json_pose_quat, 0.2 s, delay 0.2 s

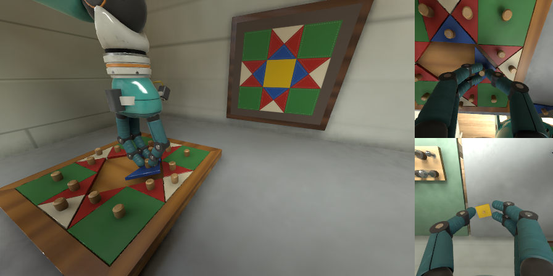R 374 -478 303, -1 -1 -100, -5 100 -1, 29, tips 0 -23 146, 12 23 147, -12 22 147. L 343 249 61, 0 0 -100, 2 -100 0, 4, tips 0 11 146, 12 -10 146, -12 -10 146. Base. Camera 184 41 209, 82 40 -41, 44 -90 0
{"right": {"position": [0.374, -0.478, 0.303], "rotation": [0.005, 0.025, -1.000, 0.004], "gripper": 0.029, "thumb": [0.000, -0.023, 0.146], "index": [0.012, 0.023, 0.147], "middle": [-0.012, 0.022, 0.147]}, "left": {"position": [0.343, 0.249, 0.061], "rotation": [0.002, -1.000, -0.009, -0.002], "gripper": 0.004, "thumb": [0.000, 0.011, 0.146], "index": [0.012, -0.010, 0.146], "middle": [-0.012, -0.010, 0.146]}, "base": [0.000, 0.000, 0.000]}

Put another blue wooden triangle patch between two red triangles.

{"right": {"position": [0.375, -0.478, 0.303]}, "left": {"position": [0.343, 0.246, 0.041], "rotation": [0.002, -1.000, -0.012, -0.003], "gripper": 0.000, "thumb": [0.000, 0.007, 0.144], "index": [0.012, -0.008, 0.145], "middle": [-0.012, -0.008, 0.145]}}
